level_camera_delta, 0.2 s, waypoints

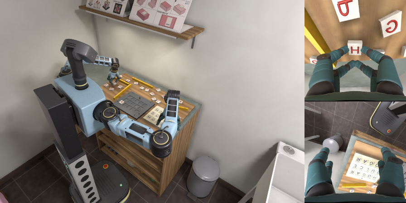R 141 804 759, 0 100 0, -96 0 27, 112, tips 19 -66 131, 19 66 131, -19 66 131, -19 -66 131. L -317 921 1381, -21 96 20, -68 0 -73, 23, tips 19 19 130, 19 -20 131, -19 -5 126, -19 5 126. Base. Camera 967, 3 64 77, 100 -5 0

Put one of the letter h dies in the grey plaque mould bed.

R501500499t500500500i500500500m500500500r500500500 L543466425500463504485t500474487i500542475m500524483r500476483
